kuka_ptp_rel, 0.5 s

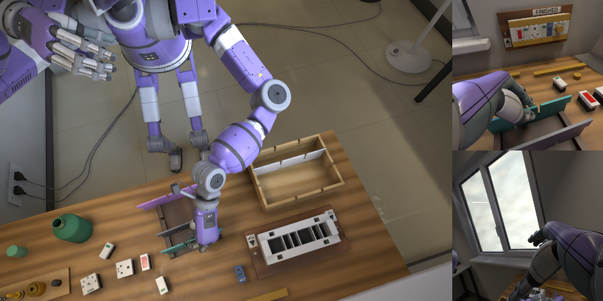R joints 124 36 -34 128 -102 71 -90, 383 36 548, 1 85 -53, 89 23 39, 96, tips 15 -12 123, 21 106 124, 4 106 125, -13 107 122. L joints 88 38 -66 92 37 -55 80, 644 92 61, 12 -44 -89, -97 -24 -1, 0, tips 15 -39 125, 24 -54 126, 6 -55 125, -10 -40 64. Torso joints 342. Base. Camera 777 210 896, -44 1 -90, 12 99 -4

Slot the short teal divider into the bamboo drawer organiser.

R: PTP_REL {A1 0.10, A2 -0.03, A3 0.01, A4 -0.05, A5 0.04, A6 0.04, A7 0.01}
L: PTP_REL {A1 4.28, A2 0.99, A3 1.81, A4 3.38, A5 4.25, A6 -5.65, A7 -0.93}
L: GRIP(0.0)
L: SET_ring({ring_x 0.0, ring_y -0.9, ring_z -4.0})
